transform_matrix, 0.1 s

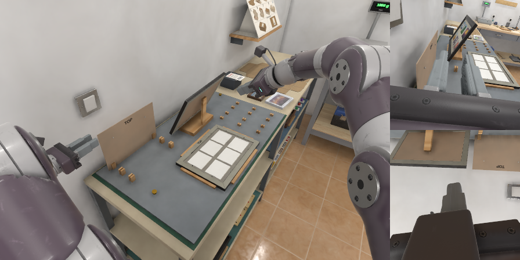R 706 -10 384, 47 62 -62, -87 43 -23, 0. L 497 468 262, 90 -43 0, -43 -90 -1, 24. Base. Camera -9 38 758, 78 12 -62, 16 -99 0
right matrix: -0.121 -0.874 0.470 0.706 -0.655 0.426 0.624 -0.010 -0.746 -0.232 -0.624 0.384; gripper: 0.000
left matrix: -0.003 -0.430 0.903 0.497 -0.006 -0.903 -0.430 0.468 1.000 -0.007 0.000 0.262; gripper: 0.024
base: 0.000 0.000 0.000

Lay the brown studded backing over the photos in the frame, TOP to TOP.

right matrix: -0.120 -0.875 0.470 0.706 -0.657 0.425 0.623 -0.006 -0.744 -0.234 -0.625 0.384
left matrix: -0.003 -0.430 0.903 0.497 -0.003 -0.903 -0.430 0.471 1.000 -0.004 0.002 0.261
